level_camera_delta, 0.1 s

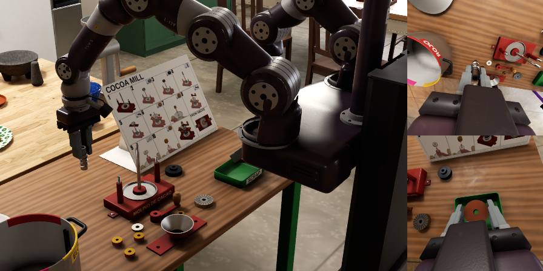R 119 844 1533, -58 71 40, 57 0 82, 55. L -302 669 1224, 0 100 0, 65 0 76, 20. Base. Camera 1786, 0 45 89, 100 0 0

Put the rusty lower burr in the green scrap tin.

R499508501500500500484 L501499500500500500492 B500500500
